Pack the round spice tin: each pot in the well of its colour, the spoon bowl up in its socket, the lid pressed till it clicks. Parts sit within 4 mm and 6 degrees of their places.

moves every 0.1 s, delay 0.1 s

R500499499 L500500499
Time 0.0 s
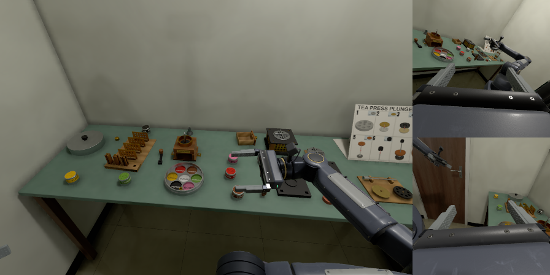C537 R523608351400507501500479598110e602600275 L410599284579507561558457430110e407548203 E453537

B502500497
B506501490
B512501479
B518501469
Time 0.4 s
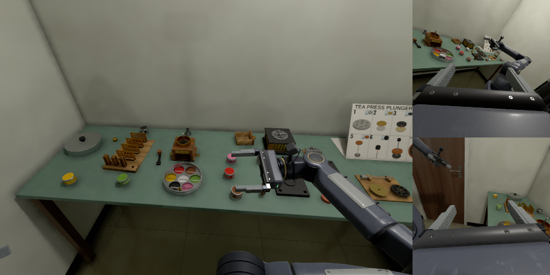C537 R523608351400507501500479598110e602600275 L410599284579507561558457431110e407548202 E453537

B524501459
B529502450
B534502442
B538502435
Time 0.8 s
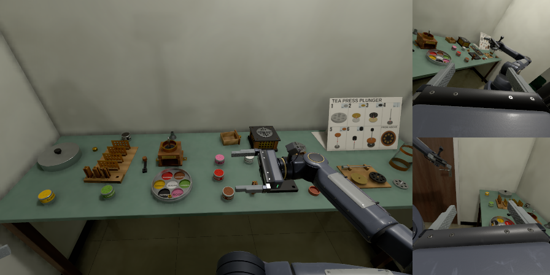C537 R523608351400507501500479598110e603600276 L410600284579507561558457431110e409548200 E453537

B542501427
L499500501 B544501424
B546501421
B548501417
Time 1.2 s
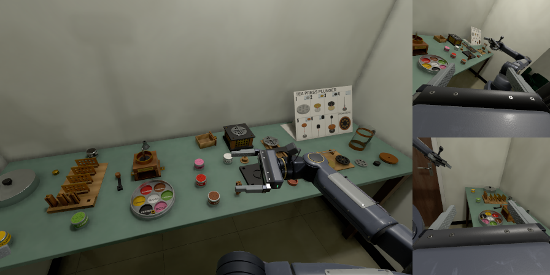C537 R523608351400507501500479598110e603600276 L410599284579507561558457431110e409548199 E453537

B548501417
R500500500 B547501419
B545502422
B544502424
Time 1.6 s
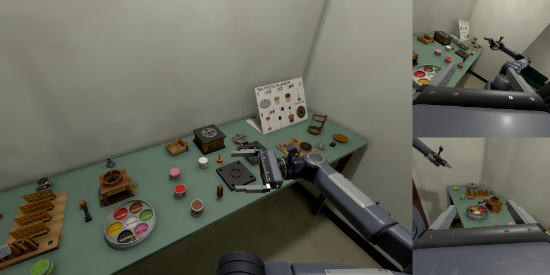C537 R523608351400507501500479598110e603600276 L410600284579507561557457430110e410548199 E453537

B541501428
B536501438
B533501444
B527502453
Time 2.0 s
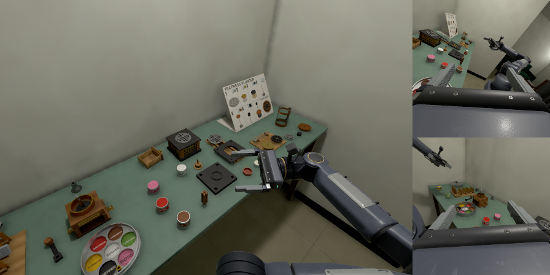C537 R523608351400507501500479598110e603600275 L410600284579507561557457430110e409548200 E453537

B522502461
B516501472
B510501482
B504500493
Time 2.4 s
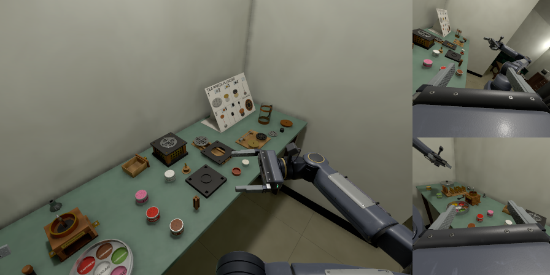C537 R523608350400507501500479598110e603600274 L410600284579507561557457431110e407548203 E453537

hold
hold
hold
hold
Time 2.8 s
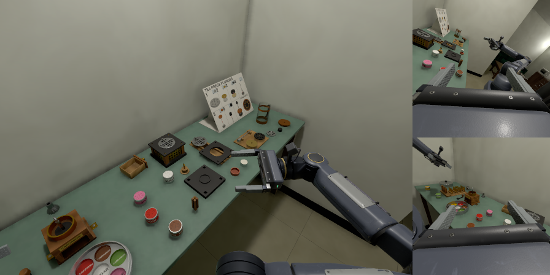C537 R523608351400507501500479598110e602600275 L410599284579507561558457431110e407548203 E453537

E508502
E530507
E562514
E597522
E622528
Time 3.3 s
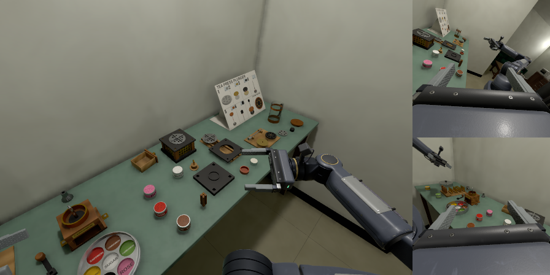C538 R535608348401507511510479597110e606599264 L416599293585507553550457425110e405548213 E459538

E637532
E634531
E618527
E588520
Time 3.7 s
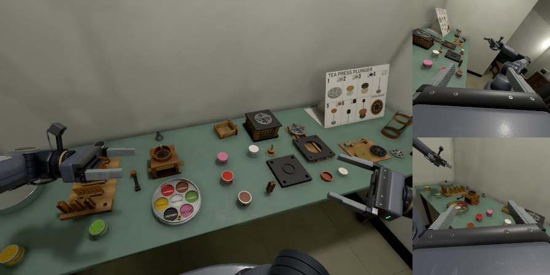C545 R592605315421507561558479579110e610597207 L461596330600507502505457410110e411545266 E489545

hold
hold
hold
hold
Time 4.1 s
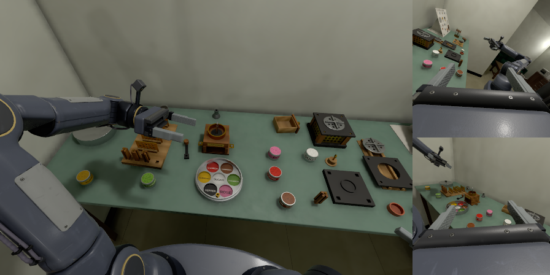C549 R614604286442507581579479558110e599595177 L493595338596507472478457413110e426544293 E507549

hold
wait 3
L499501501500499500500
L500503503500498500500
L501506506500496501500e496502501
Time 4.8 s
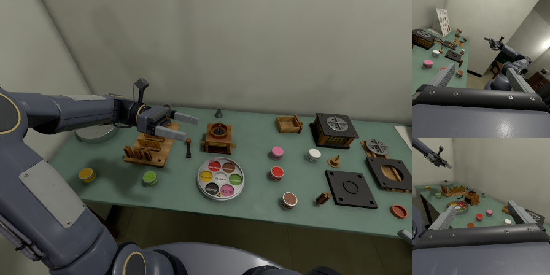C549 R614604285443507582579479557110e598595176 L494595338596507472478457413110e426544293 E507549

L501509509499494502500e493504502
L501513512499492502500e492505502
L501516516499490503500e490506503
L500518519499489503500e488507503
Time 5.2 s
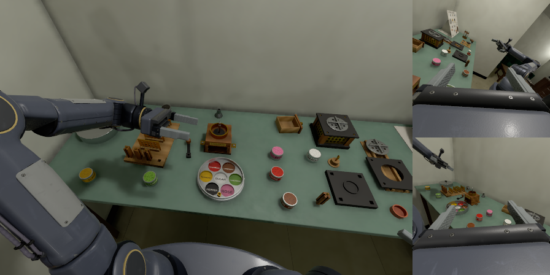C549 R614603285443507582579479557110e598595176 L495600343598509482488455411110e424545294 E507549

L498520521498487504500e486508502
L496522523498485504500e484509500
L494522524498483505500e482509499
L491524526498482506500e480511498
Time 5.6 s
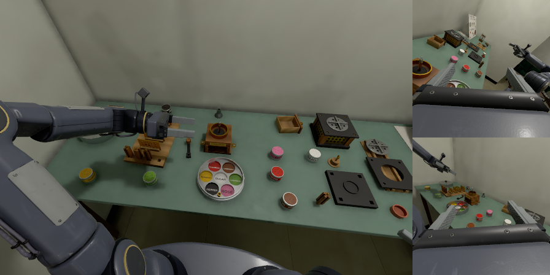C549 R614603285443507582579479557110e598595176 L494610354599516504511453413110e416550295 E507549

L486524527497481506500e479512496
L482524527497479506500e477513493
L477524526497478507500e476513491
L472523525496478508500e475514488
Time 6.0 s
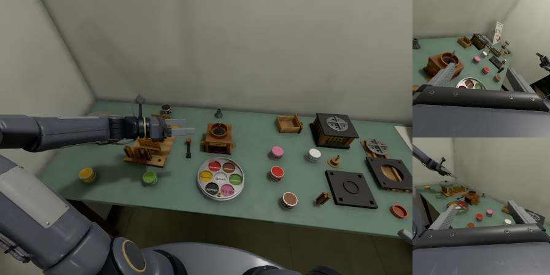C549 R614603285443507582579479557110e598595176 L488619364593524528537451421110e409554294 E507549

L466522524496476508500e474515485
L461519521496475508500e475515481
L456517517496476509500e476514478
L450515513496475509500e477514475
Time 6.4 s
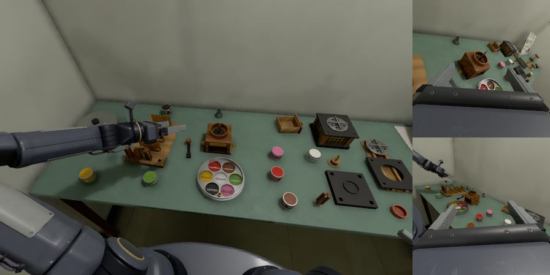C549 R614603285443507582579479557110e599595176 L473628374575537556566453442110e398560288 E507549

L447511508496475509500e478513472
L442509503495475510500e480514469
L440506498495475510500e483513468
L439504493495475510500e485512466
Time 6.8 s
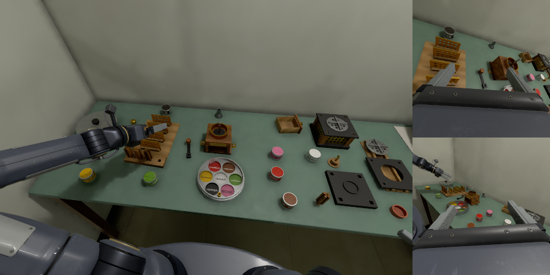C549 R614604285443507582579479557110e599595176 L451633377545549575588461472110e389566276 E507549

L437500488496475510500e488512465
L438498482496476509500e491510464
L440495477496477509500e494508465
L442493473495477509500e496508466
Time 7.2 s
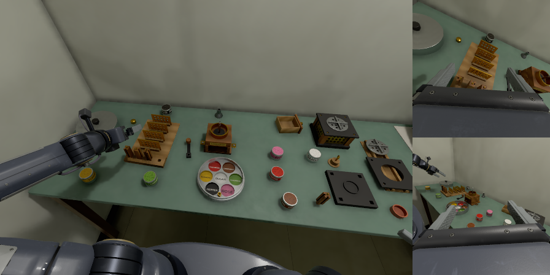C549 R614603285443507582579479557110e599595176 L425633371509558581596474508110e384570262 E507549

L447492471495479509500e499506469
L453492470496481509500e501505472
L457491469496482508500e502504474
L462491470497483507500e503503476
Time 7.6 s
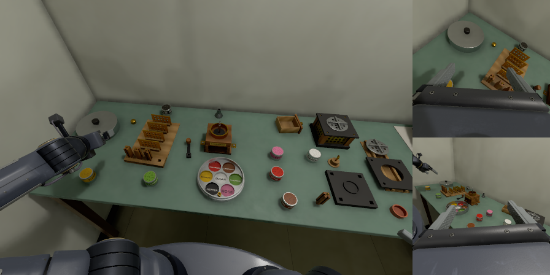C549 R614603285443507582579479557110e599595176 L403629358478562575592488537110e383572248 E507549

L469492472497486506500e505501480
L475492475497488506500e504501483
L480492479498490505500e504501487
L485494484498492503500e503500491
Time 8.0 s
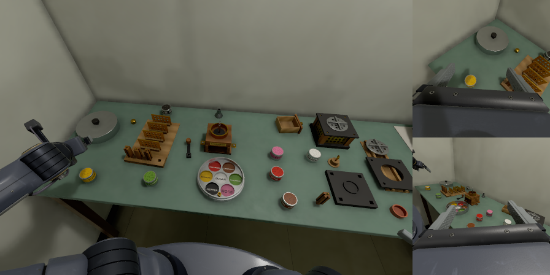C549 R614603285443507582579479557110e599595176 L389625346457562566582498557110e385574237 E507549

L490497489499495502500
L495499495
L499500499500499501500
hold
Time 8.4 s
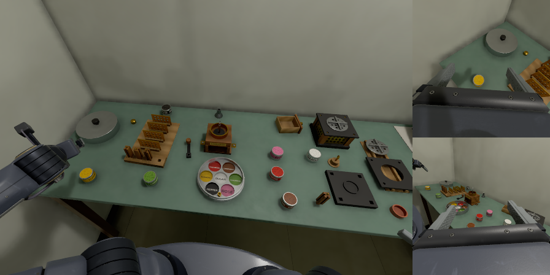C549 R614603285443507582579479557110e599595176 L387624343453561563580500560110e386574235 E507549

hold
L500500500
L500505500500500500462e495507501
L500518500e486523505
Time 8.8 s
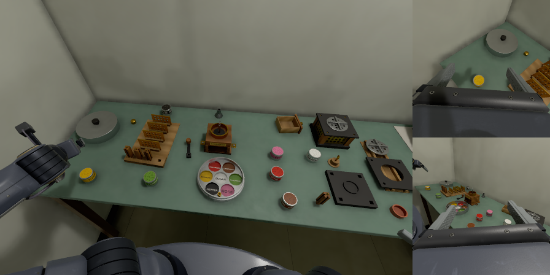C549 R614603285443507582579479557110e599595176 L387624343452561563579500561110e386573235 E507549

L499532501e482529509
L499544502e483529513
L500550501e484531514
L500552501499500499500e486530515
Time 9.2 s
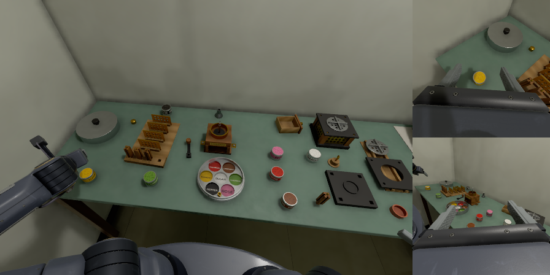C549 R614603285443507582579479557110e599595176 L386639343452561563579500561075e380584239 E507549

L500548501
L500540501
L500528500
L500514500500500500500
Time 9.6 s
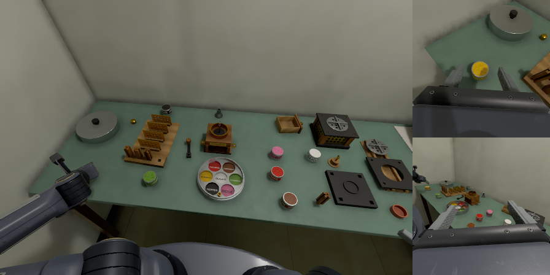C549 R614603285443507582579479557110e599595176 L387658344453562562580500561072e374597244 E507549

hold
hold
hold
hold
L496508504
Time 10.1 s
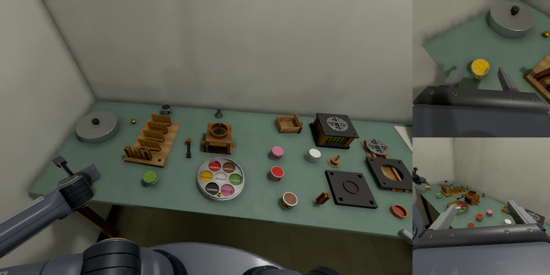C549 R614603285443507582579479557110e599595176 L386660344453562563580500561072e373601245 E507549

L492516509
L491519511
L492518511
L493516509
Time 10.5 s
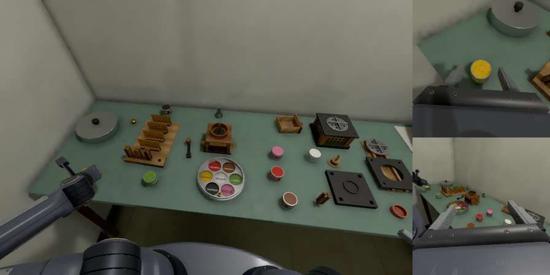C549 R614603285443507582579479557110e599595176 L383666347452562562580500561072e372605247 E507549

L494513508
L496508505
hold
hold
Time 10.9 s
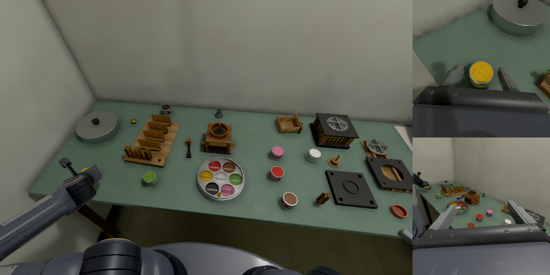C549 R614603285443507582579479557110e599595176 L381671350452562563580500561072e372610249 E507549

L500500500500500501475
L500500500
L500500500500500500500
hold
hold
